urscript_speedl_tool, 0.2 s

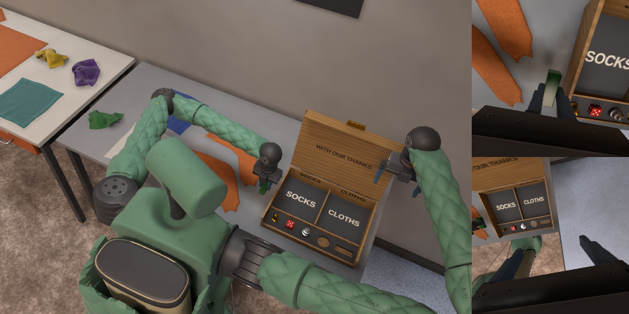R 537 1001 710, 0 100 0, 91 0 -42, 110. L 174 1357 951, 0 100 0, 87 0 -50, 23. Base. Camera 2258, 3 78 63, 100 -4 0

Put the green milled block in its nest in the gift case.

speedl(in_tool([0.000, 0.000, 0.000, 0.00, 0.00, 0.00]), a=5) # right
rq_move(0) # right
speedl(in_tool([-0.047, 0.028, -0.042, 0.00, -0.01, 0.65]), a=5) # left
rq_move(214) # left
set_base([0.000, 0.000, 0.00])
